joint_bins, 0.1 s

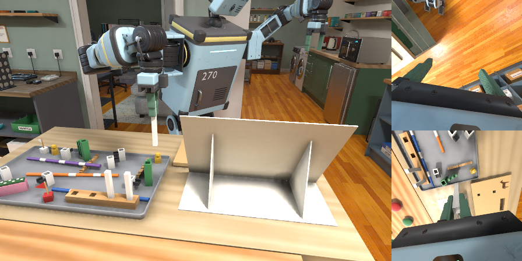R joints 102 86 -69 104 93 -106 -25, 381 -517 1091, 0 -1 -100, -70 72 -1, 13. L joints 20 119 18 109 124 -97 25, 347 430 1230, 0 0 -100, 0 100 0, 110. Torso joints 470. Base. Camera 1022 -858 1339, -72 57 -40, 62 79 1

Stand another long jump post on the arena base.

127 122 124 139 129 133 145 0 128 128 128 128 128 128 128 255 128 128 128 128
